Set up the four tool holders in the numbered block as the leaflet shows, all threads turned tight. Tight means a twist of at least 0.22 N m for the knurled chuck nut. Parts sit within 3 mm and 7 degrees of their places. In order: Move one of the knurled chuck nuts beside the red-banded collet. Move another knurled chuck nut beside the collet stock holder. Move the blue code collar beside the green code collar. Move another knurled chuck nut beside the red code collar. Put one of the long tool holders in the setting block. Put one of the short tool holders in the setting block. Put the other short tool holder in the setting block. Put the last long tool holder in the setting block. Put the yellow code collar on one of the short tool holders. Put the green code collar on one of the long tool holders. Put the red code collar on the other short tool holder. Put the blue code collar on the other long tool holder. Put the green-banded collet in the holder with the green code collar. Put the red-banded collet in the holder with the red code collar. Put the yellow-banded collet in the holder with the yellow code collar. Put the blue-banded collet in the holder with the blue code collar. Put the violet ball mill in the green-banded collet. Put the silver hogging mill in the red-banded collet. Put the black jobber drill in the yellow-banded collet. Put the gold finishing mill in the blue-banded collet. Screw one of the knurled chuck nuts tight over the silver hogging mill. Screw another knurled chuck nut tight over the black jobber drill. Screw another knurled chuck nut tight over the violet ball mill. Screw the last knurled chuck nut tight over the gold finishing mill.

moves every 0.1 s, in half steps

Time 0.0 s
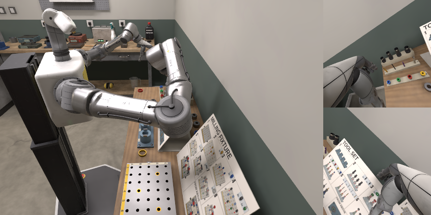C533 R514612453500600500593500538104t509490633i525612635m507613635r489613631e506581360 L469612582500600500407500463104t509510633i525388635m507387635r489387631e373606600

R499498497 L499498497
R499496497 L498494499
R499488497e502492501 L498488499e504492500
R496478498e502482501 L496478498e503480499
R496468498e502470501 L497468496e503470499
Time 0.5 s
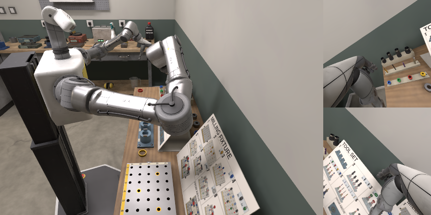C533 R514609453500600500593500538104t509490633i525612635m507613635r489613631e506579360 L469609583500600500407500463104t509510633i525388635m507387635r489387631e373604600

R496460498e500462500 L497458496e504462500
R499452497e501458503 L499450497e506456501
R499442497e501452503 L498442499e508450502
R499450497e501456503 L498450499e506456501
R499460497e502464501 L497460496e504464500
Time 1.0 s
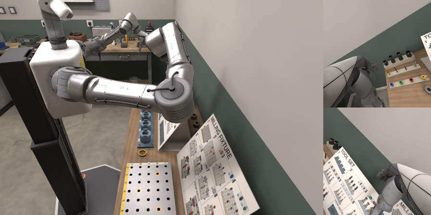C533 R514597453500600500593500538104t509490633i525612635m507613635r489613631e506567360 L469598582500600500407500463104t509510633i525388635m507387635r489387631e373592601

R498462499e502466501 L499460497e504464500
R498460499e501464503 L499460497e504464500
R498462499e502466501 L498460499e504466500
R499462497e500466500 L496460498e503464499
R497458496e500462500 L498456499e504460500
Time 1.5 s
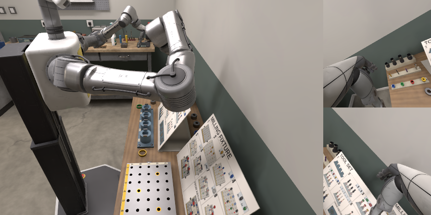C533 R515586453500600500593500538104t509490633i525612635m507613635r489613631e506558360 L469587583500600500407500463104t509510633i525388635m507387635r489387631e373582601

R497460496e500464500 L499460497e504464500
R496462498e501466503 L497462496e504466500
R498466499e501468503 L497466496e503468499
R499460497e502464501 L498460499e504464500
R499460497e500462500 L499458497e505462498
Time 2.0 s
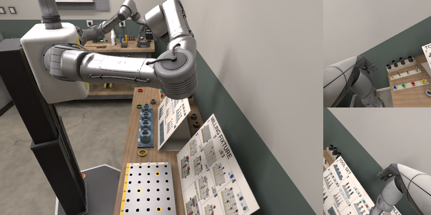C533 R514578453500600500593500538104t509490633i525612635m507613635r489613631e506548360 L469578583500600500407500463104t509510633i525388635m507387635r489387631e373572601

R499458497e500460500 L497456496e504460500
R497460496e501464503 L497460496e504462500
R497462496e501466503 L498462499e504466500
R498462499e501466503 L498462499e505466498
R498456499e501460503 L499456497e504460500
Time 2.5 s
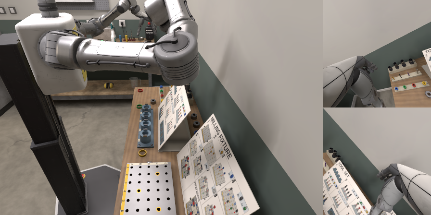C533 R514566453500600500593500538104t509490633i525612635m507613635r489613631e506538360 L469567583500600500407500463104t509510633i525388635m507387635r489387631e373562601

R499458497e502462501 L497458496e504460500
R497458496e500460500 L497456496e504460500
R497460496e502462501 L496458498e504462500
R496462498e501464503 L498460499e504464500
R498470499e502470501 L499470497e503470499
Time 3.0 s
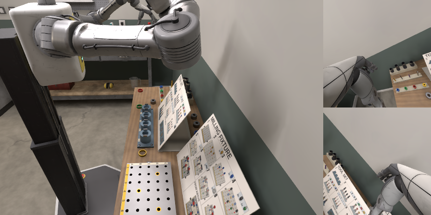C533 R514556453500600500593500538104t509490633i525612635m507613635r489613631e506527360 L469556583500600500407500463104t509510633i525388635m507387635r489387631e373552601

R499478497e500478500 L499478497e503478499
R499490497e500490500 Le503490499
hold
hold
hold
hold
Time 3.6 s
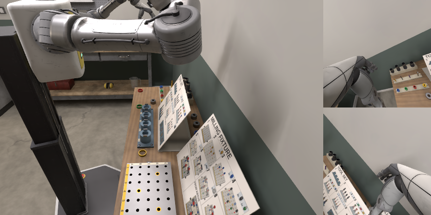C533 R514555453500600500593500538104t509490633i525612635m507613635r489613631e506524360 L469555583500600500407500463104t509510633i525388635m507387635r489387631e373549601

L499502493501506503500
L503512488503516508500e511492501
L507524481505528513500e513482502
L510534476505540518500e514476503
L510544471503550521500e516470503
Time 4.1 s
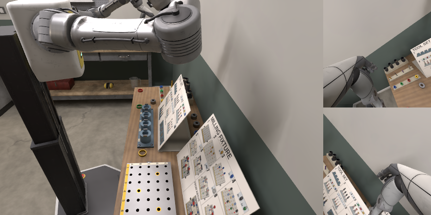C533 R514555453500600500593500538104t509490633i525612635m507613635r489613631e506523360 L470561579489599504402490485104t509510633i525388635m507387635r489387631e374545601

L508554470502558523500e521464503
L504560473499566524500e521460503
L500564478496568522500e516454503
L493564483491568518500e510450503
Re500500500 L486564491488568512500e506450501
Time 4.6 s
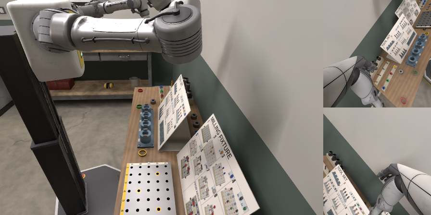C533 R515554453500600500593500538104t509490633i525612635m507613635r489613631e506523360 L470578574475596513414471543104t509510633i525388635m507387635r489387631e378534602

Re500500500 L484560501485564504500e504448500
L482556514483556498500e501448498
L482548523482548491500e499450497
L480544532483538485500e493452496
L481538540486530478500e488458497
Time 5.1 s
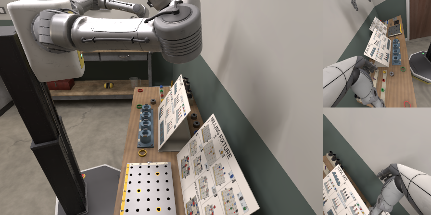C533 R515554453500600500593500538104t509490633i525612635m507613635r489613631e506523360 L467591578484598510439482577104t509510633i525388635m507387635r489387631e376520601

L482532547492522476500e487462496
L484526550496516476500e489466495
L485520553499510475500e491474496
L487514549502506477500e488480497
Re503508504 L486510542505504480500e490486497
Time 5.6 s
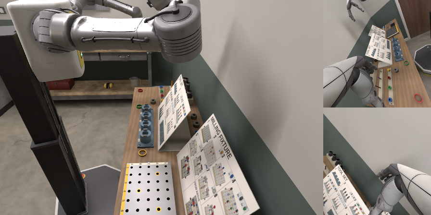C533 R514554453500600500593500538104t509490633i525612635m507613635r489613631e506523360 L464598593508599507448499585104t509510633i525388635m507387635r489387631e372512600

L488506534505502485500e495488497
L491504522504500491500e501492498
L495500511503500495500e504496500
hold
hold
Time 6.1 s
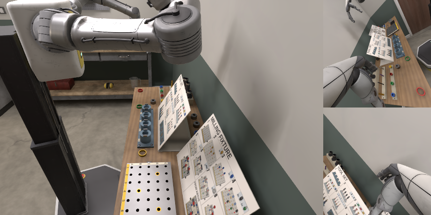C533 R514554453500600500593500538104t509490633i525612635m507613635r489613631e506524360 L463599598515598509448500586104t509510633i525388635m507387635r489387631e370509600

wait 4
L498494495
hold
hold
L497498496
hold
B500500499
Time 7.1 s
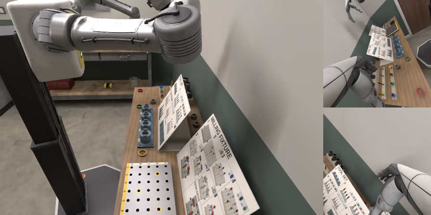C533 R514554453500600500593500538104t509490633i525612635m507613635r489613631e506524360 L463599597515598509448500586104t509510633i525388635m507387635r489387631e369509600

B500500492
B500499480
B501498466
B501498454
B501498443
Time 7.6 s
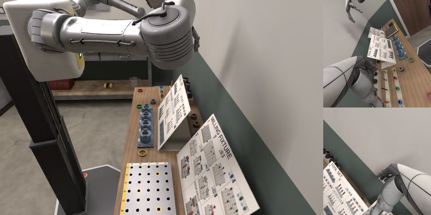C533 R515554441500600500596500529104t509490633i525612635m507613635r489613631e498524348 L477599588516598507456500590104t509510633i525388635m507387635r489387631e384509599

B501497434
B501497427
B501497424
B501497421
B501496423
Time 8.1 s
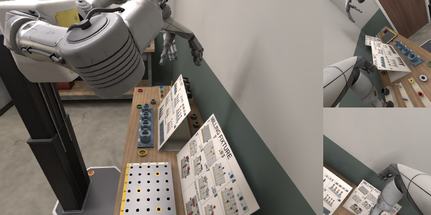C533 R511554403500600500600500503104t509490633i525612635m507613635r489613631e470524318 L512599555517598503481500598104t509510633i525388635m507387635r489387631e425509590

B501497427
B501497435
B501498443
B501498454
B501499467
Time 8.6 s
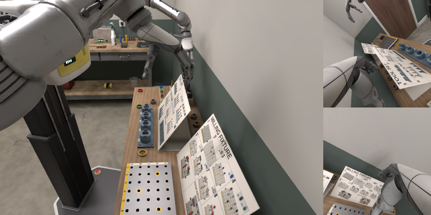C533 R499555371500600500598500481104t509490633i525612635m507613635r489613631e441524298 L535599520517598499504500600104t509510633i525388635m507387635r489387631e458509574

B500499481
hold
hold
hold
hold
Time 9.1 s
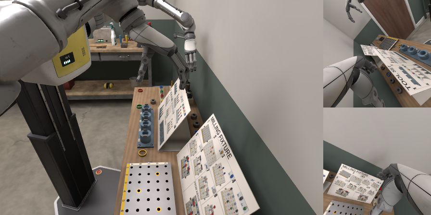C533 R497554368500600500597500478104t509490633i525612635m507613635r489613631e436524296 L537599515517598499507500600104t509510633i525388635m507387635r489387631e462509571

hold
hold
hold
hold
hold
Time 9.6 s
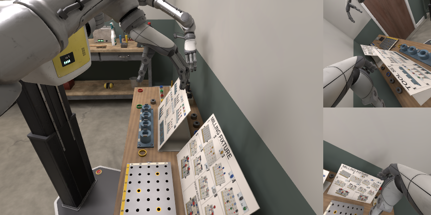C533 R497554367500600500597500478104t509490633i525612635m507613635r489613631e436524296 L537599514517598499507500600104t509510633i525388635m507387635r489387631e462509571

L508524497500502498500t500497501i500503501m500503500r500503500
L519552495499504494500t501494501i500506501m500506500r500506500
L529580493501504492500t501491500i500509500m500509500r500509500
L534594495502506489500t502490500i500510500m500510500r500510500
L529602493502508488500t502491499i500509499m500511500r500511500e548562472
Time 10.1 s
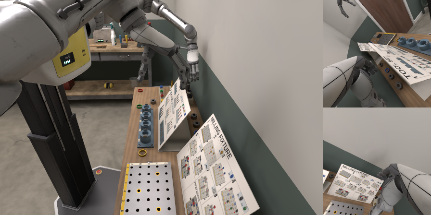C533 R497555367500600500597500478104t509490633i525612635m507613635r489613631e436524296 L545617514523597498511499599083t511499634i525399636m506398635r489398631e470518567

L523600492502508486500t502491500i500509500m500511500r500511500e542558471
L517592491502508486500t502490500i500510500m500511500r500511500
L513586490502508486500t501494500i500505500m500505500r500505500
L508578487502510488500t501496500i500504500m500505500r500505500
L506572485503510491500t500497500m500501500
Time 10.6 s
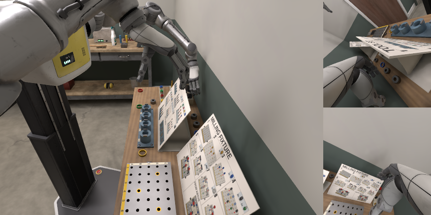C533 R497554368500600500597500478104t509490633i525612635m507613635r489613631e436524296 L549640511533594497519497598061t512488634i525410636m506411635r489411631e477534561

L503566481501510494500t501487499i500508499m500505499r500502500e522556472
L501562480499510496500t500498500i500502500m500501500e520552471
L498558478499510496500t500493500i500505500m500503500
L496554476500508500500t499505501i500498501m500499501
L496552474500506502500i500498500m500499500
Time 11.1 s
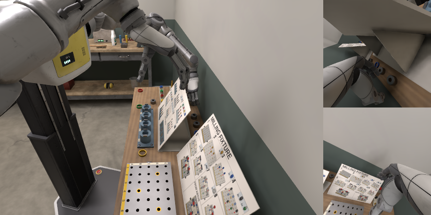C533 R497554368500600500597500478104t509490633i525612635m507613635r489613631e436523296 L550657505534594494527497596053t513483634i525414636m506413635r489412631e482548555

L496550474501504504500t499505500
L496548472499500506500
L496544472500494510500e520540458
L496536476500490510500e520528460
L499524482499490508500e513522470
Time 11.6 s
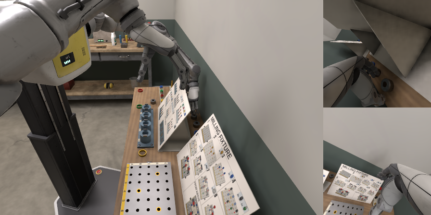C533 R497554367500600500597500478104t509490633i525612635m507613635r489613631e436524296 L549669499527596494524500597058t513486634i525412635m506412635r489412631e485558546

L498510490
L496502499500498502500
hold
hold
L498514498
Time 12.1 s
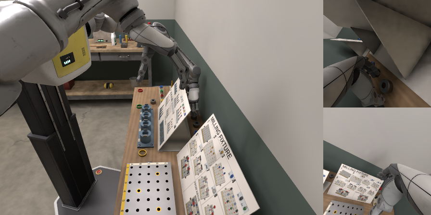C533 R497554368500600500597500478104t509490633i525612635m507613635r489613631e436524296 L549670498525597494522500597058t513486634i525412635m506412635r489412631e486560545

L500532498
L498538498
L498534500
L498520500
L496510501
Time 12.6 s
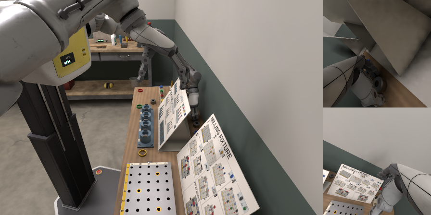C533 R497555367500600500597500478104t509490633i525612635m507613635r489613631e436524296 L549678498525597494522500597058t513486634i525412635m506412635r489412631e485568540

hold
L498498498
hold
L498498498
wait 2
Lt501496500i500503500m500503500r500503500
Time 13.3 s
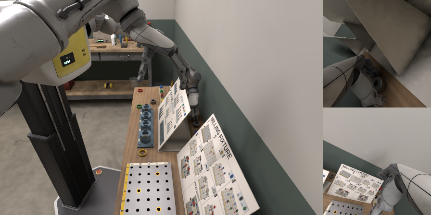C533 R497554367500600500597500478104t509490633i525612635m507613635r489613631e436524296 L549679498525597494522500597058t513486634i525412635m506412635r489412631e485568540

Lt501493500i500507500m500507500r500507500
Lt502490500i500510500m500510500r500510500
Lt502489500i500511500m500511500r500511500
Lt502490500i500511500m500511500r500511500
Lt500499500i500501500m500499500r500504500
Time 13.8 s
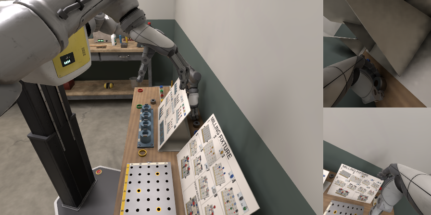C533 R497554367500600500597500478104t509490633i525612635m507613635r489613631e436524296 L549679498525597494522500597036t514476634i525424636m506424636r489425631e485568540

L498494500t500491498i499504499m500500499
L498476502502500498500t501481495i499508497m500502498
L497456505504502497500t501479494i499511497m500505498e507460517
L496444511505506495500t502478494i499515496m500509498e509446521
L494444515505510495500t501480495r500504500
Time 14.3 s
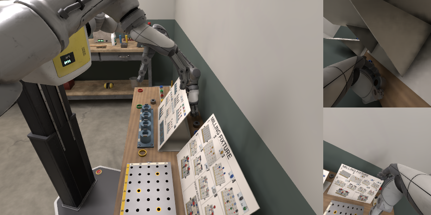C533 R497554368500600500597500478104t509490633i525612635m507613635r489613631e436523296 L549673499526596496523498597034t515473633i525423635m506423635r489426631e486560544

L493446521507510493500t501480495i498516496
L494448527507508493500t501480495
L497450533505506491500t501479495
L500454538503504493500t501479495i498514497
L501456544501500494500t501479494m500507498
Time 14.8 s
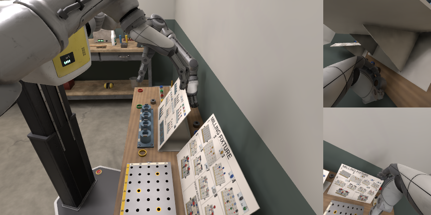C533 R497554367500600500597500478104t509490633i525612635m507613635r489613631e436523296 L549659507534594499530491595034t515474634i525424635m506424635r489430631e483548553

L502458548499496496500t501478494e487476522
L500462551498494498500t501478494
L498464553496492501500t501479494
L495464556496494503500t501479494
L491466558495494505500t501479494
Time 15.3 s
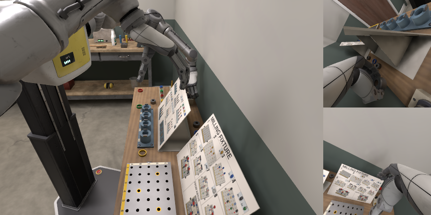C533 R497554368500600500597500478104t509490633i525612635m507613635r489613631e436524296 L550650521535594498525492596034t515474634i525424636m506424635r489430631e477543560

L489466558495496507500t501479494
L485468559495498507500t501479494
L481468556495498507500t501479494
L477468558495498507500t501479494
L466468564495498507500t501479494
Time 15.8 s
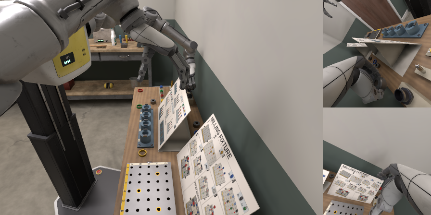C533 R497554368500600500597500478104t509490633i525612635m507613635r489613631e436524296 L546642537529596495523499597034t515474634i525423636m506424635r489430631e471540566

L452468568495498509500t501479494
L434472569495498509500t501479494
L417476564497498507500t501479494
L404486556t501479494
L394496545t501479494
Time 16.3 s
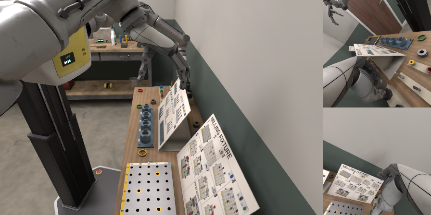C533 R497554368500600500597500478104t509490633i525612635m507613635r489613631e436524296 L528636554524597492521503598034t515474634i525424636m506424635r489430631e458533576

L390508534500500502500t501479494e450466526
L391518528502502502500t501479494e460468518
L394528523502506502500t501479494
L396538521504510501500t501479494
L399548516504514501500t501479494
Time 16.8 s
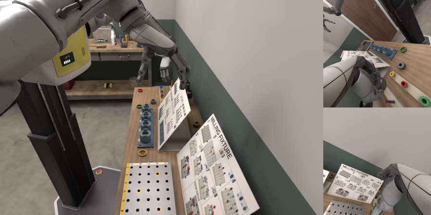C533 R497554368500600500597500478104t509490633i525612635m507613635r489613631e436524296 L501643562523597493525501597034t515474634i525424636m506424635r489430631e446525582

L401556514504516501500t501479494e474524512
L411566510502514502500t501479494e472542513
Re502500502 L418576509502514500500t501479494e469560511
L434586507500510498500t501479494e469578509
L450592506497506496500t501479494e466596505
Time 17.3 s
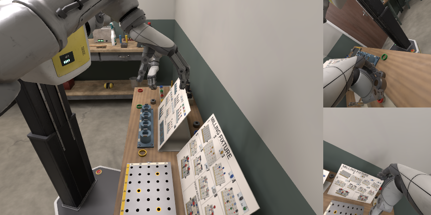C533 R497554368500600500597500478104t509490633i525612635m507613635r489613631e436524296 L481659565522597493536499593034t515474634i525423636m506424635r489430631e438537585

L470580505497502496500t501479494m500508497e472592500
L486562502t500479494e481574495
L496540499t500479494e489550494
L497524496t500479494e493536495
L498512498t500479494
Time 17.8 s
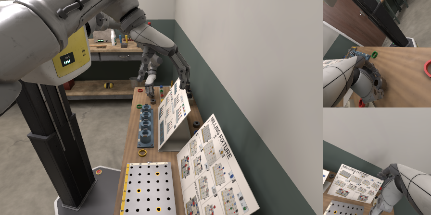C533 R497554368500600500597500478104t509490633i525612635m507613635r489613631e436524296 L476677567524597490537500593034t515474634i525424636m506424635r489430631e432554584

L498506498t500479494
Lt500479494
Lt500479494
Lt500479494
Lt500479494
Lt500479494
Lt500479494
L500498500t500479494
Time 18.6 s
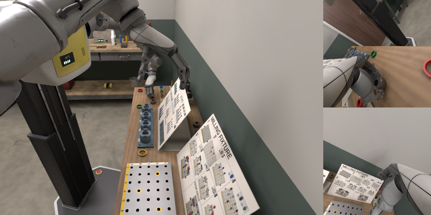C533 R497554368500600500597500478104t509490633i525612635m507613635r489613631e436524296 L475679567524597491537500593034t515474634i525424636m506424635r489430631e432555584

Lt500479494
Lt500479494
Lt500479494
Lt500479494
L498496498t500479494
L498496498500498500500t500489498i499507499m500504499
Lt500499500i500501500m500501500e488506500
L498498498500498500500t500501500i500499500m500499500r500499500
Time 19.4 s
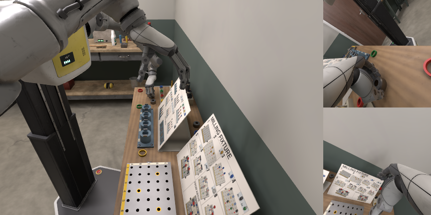C533 R497554368500600500597500478104t509490633i525612635m507613635r489613631e436524296 L476678567524597491536500593035t514475634i525423636m506423635r489430631e431556584

hold
Lt500500499i500499500m500499500r500498500
L500494498i500499500m500499500r500498500
L502478498t499504500i500495500m500495500r500494500e495490505
L506454497500500502500t499509500i500493500m500492500r500488500
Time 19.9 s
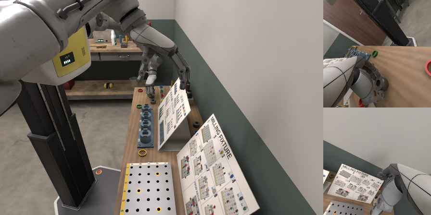C533 R497555368500600500597500478104t509490633i525612635m507613635r489613631e436524296 L476676566524597491536500593043t514478634i525419636m506419635r489425631e430555584

L518432497499498504500t498510501i500492500m500491500r500487500
L544416495497496505500t499506500m500495500r500489500
L564414494492494503500
L580422493490488500500
L588432492489484496500e525486494
